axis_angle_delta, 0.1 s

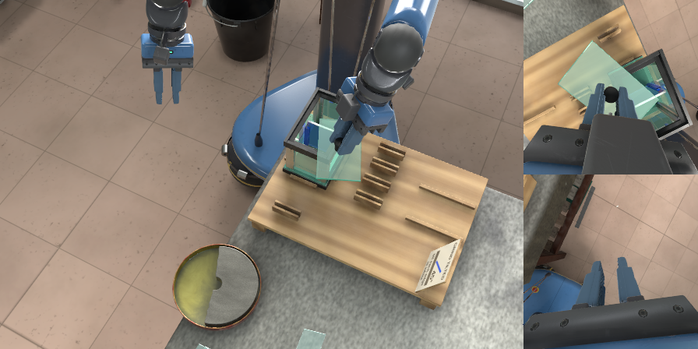R 517 -140 180, 37 6 -93, 60 -77 19, 22. L 467 218 195, 29 -20 -93, -59 -80 -1, 20. Base. Camera 1060 408 1091, -44 -27 -85, -49 87 -3

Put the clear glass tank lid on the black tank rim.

right position: 0.0 0.0 0.0
left position: -2.0 -2.3 0.1; rotation: -0.06 0.05 -1.00 9.0; gripper: 0.0
base: 0.0 0.0 0.0
